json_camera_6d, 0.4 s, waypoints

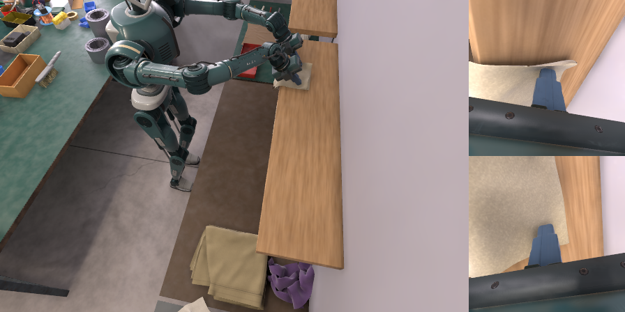R 271 -315 1089, 65 34 68, 76 -22 -62, 0. L 290 -412 1150, 60 63 49, 75 -23 -62, 0. Base. Camera 1929, 0 -53 -85
{"right": {"position": [0.271, -0.315, 1.089], "rotation": [0.061, -0.912, 0.406, 0.755, -0.224, -0.616], "gripper": 0.000}, "left": {"position": [0.290, -0.412, 1.150], "rotation": [0.277, -0.740, 0.613, 0.754, -0.229, -0.616], "gripper": 0.000}, "base": [0.000, 0.000, 0.000]}

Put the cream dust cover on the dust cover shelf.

{"right": {"position": [0.278, -0.314, 1.090], "rotation": [0.061, -0.912, 0.405, 0.757, -0.222, -0.614], "gripper": 0.001}, "left": {"position": [0.297, -0.409, 1.150], "rotation": [0.276, -0.739, 0.615, 0.757, -0.228, -0.613], "gripper": 0.002}, "base": [0.000, 0.000, 0.000]}
